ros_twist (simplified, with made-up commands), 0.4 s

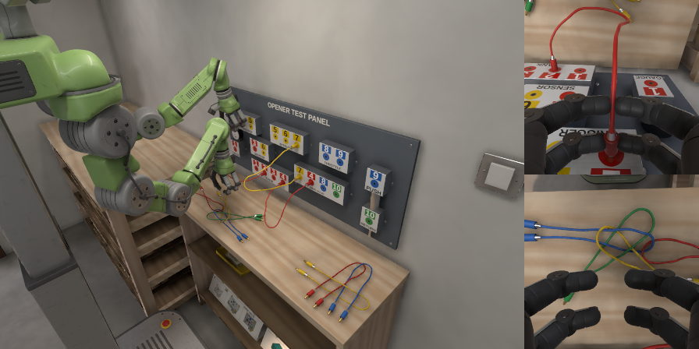R 479 -17 130, 0 -1 -100, -1 100 -1, 21, tips 19 -18 130, 18 19 131, -18 18 131, -18 -18 131. L 637 105 304, 22 0 -98, -2 100 0, 0, tips 18 8 130, 18 -7 130, -18 -11 129, -18 12 130. Base. Camera -58 -906 805, 54 67 -51, 75 -65 -6

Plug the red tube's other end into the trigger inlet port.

right_twist: {linear: {x: 0.000, y: 0.000, z: 0.000}, angular: {x: 0.00, y: 0.00, z: 0.00}}
right_gripper: {position: 0.021}
right_thumb: {thumb_x: 0.000, thumb_y: 0.000, thumb_z: 0.000}
right_index: {index_x: 0.000, index_y: 0.000, index_z: 0.000}
right_middle: {middle_x: 0.000, middle_y: 0.000, middle_z: 0.000}
right_ring: {ring_x: 0.000, ring_y: 0.000, ring_z: 0.000}
left_twist: {linear: {x: 0.001, y: 0.000, z: -0.003}, angular: {x: 0.00, y: 0.00, z: 0.01}}
left_gripper: {position: 0.000}
left_thumb: {thumb_x: 0.000, thumb_y: 0.000, thumb_z: 0.000}
left_index: {index_x: 0.000, index_y: 0.000, index_z: 0.000}
left_middle: {middle_x: 0.000, middle_y: 0.000, middle_z: 0.000}
left_ring: {ring_x: 0.000, ring_y: 0.000, ring_z: 0.000}
cmd_vel: {linear: {x: 0.000, y: 0.000}, angular: {z: 0.000}}
